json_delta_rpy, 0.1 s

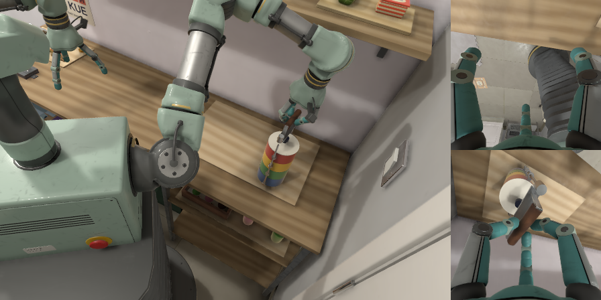R 227 -566 315, 16 5 -98, 69 71 15, 18, tips 0 -21 146, 13 9 144, -13 9 144. L 506 60 299, 0 0 -100, 0 -100 0, 142, tips 0 82 147, 71 -41 147, -71 -41 147. Base. Camera -298 -219 854, 61 -19 -77, -18 -98 10

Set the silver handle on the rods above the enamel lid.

{"right": {"position": {"x": -0.3, "y": -0.2, "z": -3.1}, "rotation": {"roll": -0.1, "pitch": -0.2, "yaw": 0.0}, "grip": 0.02, "thumb": {"thumb_x": 0.0, "thumb_y": -0.1, "thumb_z": -1.2}, "index": {"index_x": 1.0, "index_y": -1.5, "index_z": -0.3}}}
